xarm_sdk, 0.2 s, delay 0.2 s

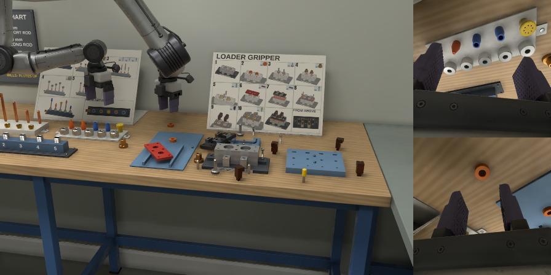R 393 -170 78, 0 0 -100, -1 -100 0, 44. L 200 -11 125, 0 0 -100, 0 -100 0, 94. Base. Camera -744 -1335 573, 71 61 -36, 65 -76 0
right.set_servo_cartesian([393.2, -169.8, 78.1, 180.0, -0.1, -0.5])
right.set_gripper_position(398)
left.set_servo_cartesian([200.5, -11.0, 125.1, -180.0, 0.0, 0.0])
left.set_gripper_position(850)
base.move(0.0, 0.0, 0.0)

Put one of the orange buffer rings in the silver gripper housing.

right.set_servo_cartesian([398.2, -170.6, 61.7, 180.0, 0.0, -0.5])
left.set_servo_cartesian([200.4, -11.0, 125.3, -180.0, 0.0, 0.0])
base.move(0.1, 0.0, 0.0)
